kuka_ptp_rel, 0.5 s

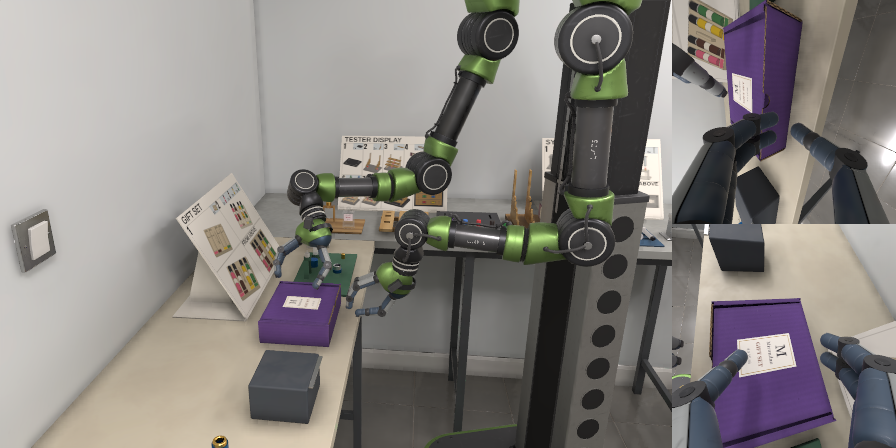R joints -4 17 77 45 -103 16, 607 -34 965, 44 54 -72, 88 -40 23, 80, tips 0 -49 146, 12 48 147, -12 48 147. L joints -26 -11 105 -1 -84 9, 479 45 912, 73 -23 -64, -62 19 -77, 14, tips 0 16 146, 12 -15 147, -12 -15 147. Torso joints 760. Base. Camera 712 1176 1531, -15 -93 -34, -99 17 -2

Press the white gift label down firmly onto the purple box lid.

R: PTP_REL {A1 2.08, A2 -11.43, A3 22.55, A4 8.41, A5 3.24, A6 20.31}
R: GRIP(80.3)
L: PTP_REL {A1 11.31, A2 -4.03, A3 13.85, A4 14.71, A5 -11.67, A6 2.25}
L: GRIP(59.5)
L: SET_thumb({thumb_x 0.0, thumb_y 16.2, thumb_z 0.1})
L: SET_index({index_x 0.0, index_y -16.2, index_z 0.1})
L: SET_middle({middle_x 0.0, middle_y -16.2, middle_z 0.1})
